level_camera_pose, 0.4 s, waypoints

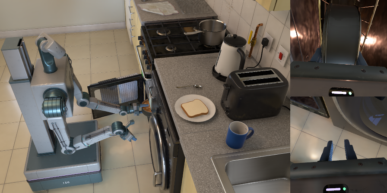R -92 1471 1288, 44 83 33, 59 1 -81, 28. L 6 1621 1751, 99 1 14, 1 -100 0, 58. Camera 1861, 0 65 76, 100 1 0
R477868572544583533559501419028 L502905688599501514501400500058

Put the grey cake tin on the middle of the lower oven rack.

R477868572545583533559501419028 L504904688599499516499400500048
